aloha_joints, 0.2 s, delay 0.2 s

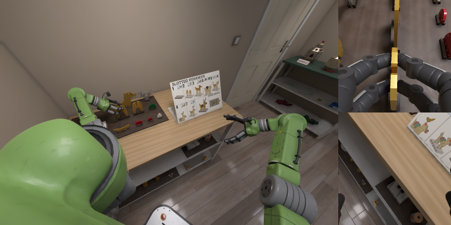R joints 1 31 41 31 102 -132 32, 623 -13 140, -9 78 -62, 89 34 29, 126, tips 18 -74 147, 18 74 147, -18 74 147, -18 -74 147. L joints 71 40 31 27 93 -131 45, 431 662 103, 61 -36 -71, -51 -86 0, 0, tips 18 8 146, 18 -9 146, -18 -8 146, -18 8 146. Torso joints 684. Base. Head 33 45. Camera 102 46 683, 59 38 -71, 54 -84 0
[1.232, 0.705, 0.548, 0.465, 1.629, -2.284, 0.791, 0.00, 0.018, 0.008, 0.146, 0.018, -0.009, 0.146, -0.018, -0.008, 0.146, -0.018, 0.008, 0.146, 0.022, 0.544, 0.722, 0.547, 1.773, -2.302, 0.564, 1.00, 0.018, -0.074, 0.147, 0.018, 0.074, 0.147, -0.018, 0.074, 0.147, -0.018, -0.074, 0.147, 0.684, 0.000, 0.000, 0.000, 0.567, 0.786]

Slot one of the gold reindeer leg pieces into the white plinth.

[1.246, 0.645, 0.697, 0.470, 1.695, -2.356, 0.932, 0.00, 0.018, -0.008, 0.138, 0.018, 0.014, 0.134, -0.018, 0.014, 0.134, -0.018, -0.014, 0.133, 0.022, 0.542, 0.725, 0.547, 1.774, -2.303, 0.566, 1.00, 0.018, -0.074, 0.147, 0.018, 0.074, 0.147, -0.018, 0.074, 0.147, -0.018, -0.074, 0.147, 0.684, 0.000, 0.000, 0.000, 0.567, 0.786]
